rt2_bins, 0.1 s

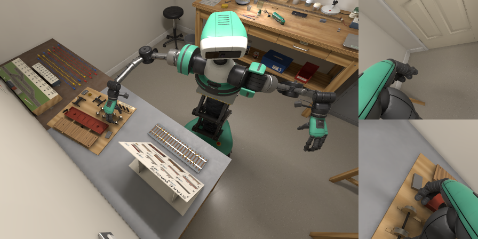R 535 -511 908, 0 -1 -100, 100 1 0, 68, tips 15 5 125, 23 88 125, 6 88 125, -10 40 67, -21 39 60. L 240 539 1029, 0 0 -100, -90 -43 1, 96, tips 15 12 123, 21 -106 124, 4 -106 125, -13 -107 122, -28 -104 102. Base. Camera 859 216 1826, -46 -31 -84, -48 87 -5

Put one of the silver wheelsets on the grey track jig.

0 128 128 123 128 128 127 74 128 128 128 128 128 128 128 128 128 128 128 128 128 128 128 128 128 128 128 128 128 0 128 128 128 128 128 128 128 128 128 128 128 128 128 128 128 128 128 128
